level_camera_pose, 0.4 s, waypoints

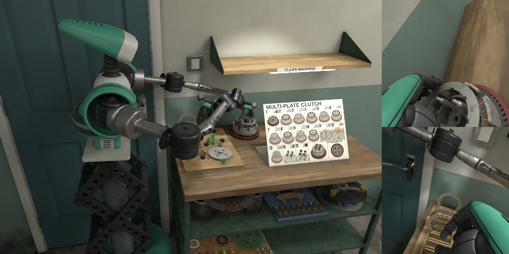R 33 587 1232, -44 89 13, -9 -18 98, 3, tips 15 34 125, 16 60 125, 6 43 74, -10 40 66, -21 39 60. L 312 720 1531, 0 99 12, -66 9 -75, 96, tips 15 18 119, 21 -113 121, 4 -110 123, -12 -107 122, -28 -103 103. Base. Camera 801, 0 44 90, 100 0 0
R508647558456589513491482598003t500500500i500500500m500500500r500500500l500500500 L578680633500599512434509425096t500500500i500500500m500500500r500500500l500500500 B500500500

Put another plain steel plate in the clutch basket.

Rt499501500 L578681633501599512434509425096t498496501i499506501m500503501r501504501l500499499
